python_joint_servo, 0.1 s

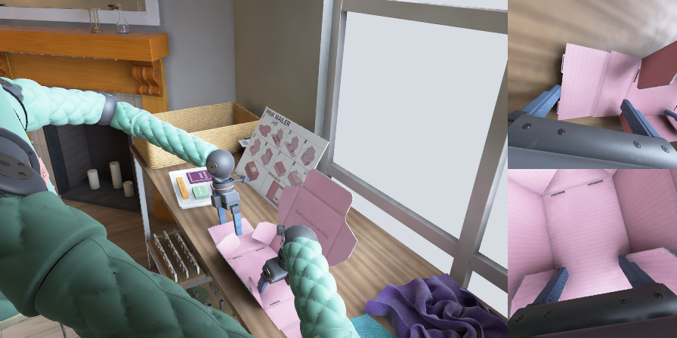R joints 54 48 -79 112 73 -60 -29, 643 -101 18, 1 43 -90, 100 -2 0, 92. L joints 61 52 -86 115 72 -67 62, 638 167 41, 1 -26 -97, -2 -97 26, 109. Torso joints 721. Base. Camera 157 -824 796, 44 78 -45, 87 -50 0
right.servo_j([0.934, 0.836, -1.387, 1.955, 1.280, -1.054, -0.512])
right.gripper.move(0.092)
left.servo_j([1.070, 0.912, -1.497, 2.011, 1.263, -1.170, 1.074])
left.gripper.move(0.109)
torso.move(0.721)
base.move(0.000, 0.000, 0.000)

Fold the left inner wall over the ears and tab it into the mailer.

right.servo_j([0.924, 0.826, -1.395, 1.937, 1.273, -1.042, -0.526])
left.servo_j([1.040, 0.968, -1.449, 2.057, 1.280, -1.046, 1.025])
left.gripper.move(0.107)
torso.move(0.720)
